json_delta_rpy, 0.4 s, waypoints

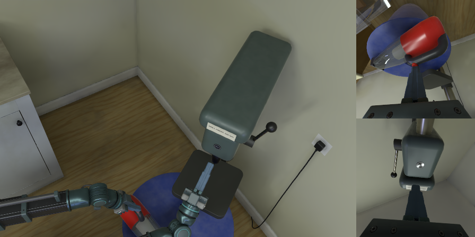R 935 -193 1191, 74 40 54, -47 88 0, 0. L 716 -76 864, 52 -19 -83, 35 94 1, 0. Camera 476 -542 2189, 38 46 -80, 82 -56 8

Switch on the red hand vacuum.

{"right": {"position": {"x": -0.7, "y": 0.5, "z": 1.1}, "rotation": {"roll": 0.1, "pitch": -0.1, "yaw": 0.0}}, "left": {"position": {"x": -0.9, "y": 0.2, "z": -6.6}, "rotation": {"roll": 1.0, "pitch": 2.9, "yaw": 0.0}}}
